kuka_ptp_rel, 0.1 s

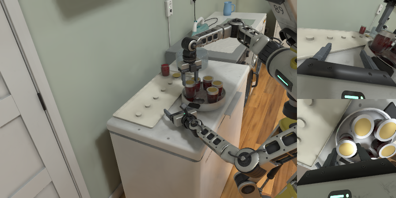R joints 125 79 -125 110 -84 87 102, 377 -389 968, 0 0 -100, -96 -29 0, 59. L joints 48 -3 -78 65 -20 2 -114, 477 -261 897, 37 -93 -9, -93 -37 0, 90. Torso joints 402. Base. Camera 566 759 1619, 3 -84 -54, -99 3 -10

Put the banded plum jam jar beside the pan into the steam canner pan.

R: PTP_REL {A1 -0.87, A2 -0.01, A3 -0.26, A4 0.08, A5 -0.52, A6 -1.01, A7 0.10}
R: GRIP(49.2)
